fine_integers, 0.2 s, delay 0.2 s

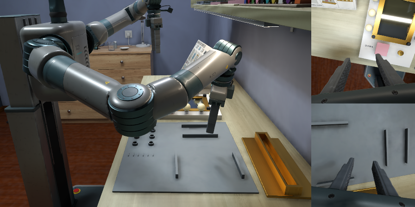R 625 -247 118, -9 21 -97, 24 95 18, 46. L 419 336 284, 2 4 -100, 30 -95 -3, 64. Base. Camera 476 -1061 512, -5 93 -36, 100 4 -3
62515,-24673,11796,-3465,-29897,-3019,4638,41919,33636,28413,-30655,-4730,-418,6370,0,0,0

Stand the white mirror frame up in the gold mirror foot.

60572,-14618,11984,11759,-29207,-1134,10788,46961,33221,22826,-23591,-17815,-1012,11478,-1,15,-3
